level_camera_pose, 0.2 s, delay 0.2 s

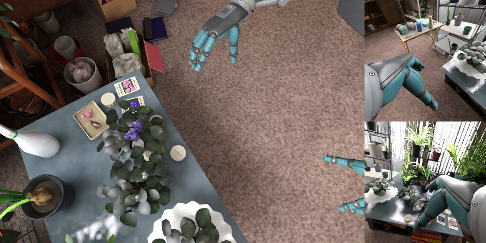R 83 471 336, -7 87 -50, -89 -28 -37, 96, tips 15 -12 123, 21 106 124, 4 106 125, -13 107 122. L 364 527 31, -40 91 5, -21 -14 97, 96, tips 15 12 123, 21 -106 124, 4 -106 125, -13 -107 122. Base. Camera 857, -1 94 34, 100 2 0
R521618334493587450411472463096t500500500i500500500m500500500r500500500 L591632258460591505479486597096t500500500i500500500m500500500r500500500 B500500500

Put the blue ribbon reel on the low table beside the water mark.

L591632258460591505479485597096 B583488576
